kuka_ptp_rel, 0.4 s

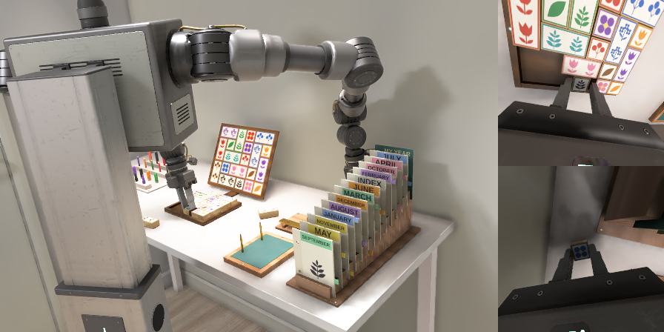R joints 76 59 -121 79 -52 -9 28, 438 -578 850, -2 -19 -98, -100 8 0, 30. L joints 68 6 -109 89 -60 -15 -41, 399 9 841, -10 -16 -98, -49 -85 19, 34. Torso joints 875. Base. Camera -890 -581 1452, 91 25 -33, 23 -97 -11

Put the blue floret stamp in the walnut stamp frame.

R: PTP_REL {A1 3.89, A2 -3.22, A3 -2.35, A4 12.30, A5 -1.75, A6 -4.09, A7 -6.30}
R: GRIP(22.0)
L: PTP_REL {A1 0.70, A2 0.20, A3 0.75, A4 1.93, A5 -0.84, A6 0.09, A7 1.62}
